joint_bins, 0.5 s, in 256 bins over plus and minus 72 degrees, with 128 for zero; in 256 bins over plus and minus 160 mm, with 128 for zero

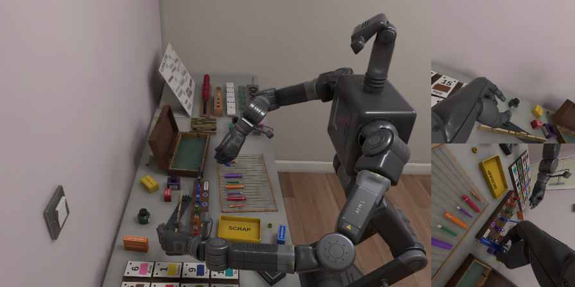R joints 61 28 -65 115 37 -82 -22, 483 -49 154, 58 -34 -74, 20 94 -28, 2, tips 15 35 124, 17 59 125, 6 45 62, -10 43 56, -22 42 51. L joints 42 46 -43 66 126 -28 4, 637 269 121, 26 -90 -34, -96 -27 0, 12, tips 15 -28 125, 15 -66 125, 6 -43 74, -10 -41 66, -21 -39 60. Torso joints 312. Base. Camera 493 1087 980, 0 -83 -56, -100 -2 2

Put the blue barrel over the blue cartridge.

120 119 114 124 66 163 132 0 128 128 128 128 128 128 128 128 128 128 128 128 128 128 128 128 128 128 128 128 128 128 30 128 128 128 128 128 128 128 128 128 128 128 128 128 128 128 128 128 128 128
